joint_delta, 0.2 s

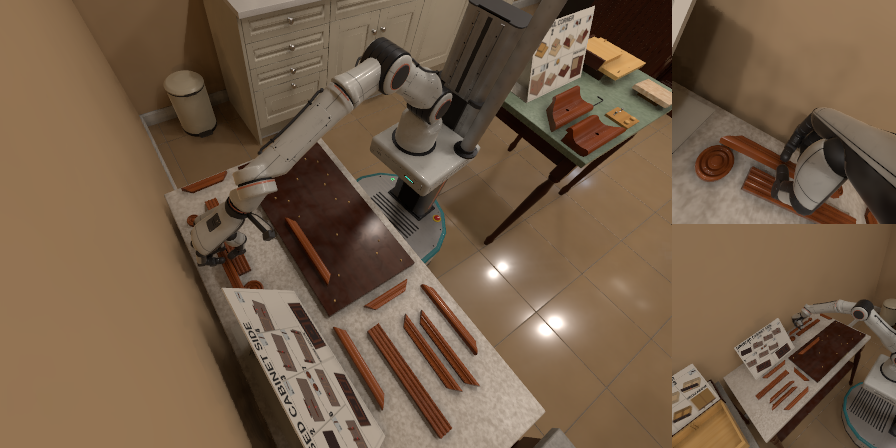R joints -1 45 69 -27 35 19, 867 6 50, 0 0 -100, 97 -24 0, 0, tips 24 49 155, 26 77 157, 9 64 90, -14 60 81, -31 59 73. Torso joints 455. Base. Camera 907 449 873, -38 -35 -86, -76 64 7

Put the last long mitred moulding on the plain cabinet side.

R486411628471465560499t502510495i502490494m500500500r500501499l501500499
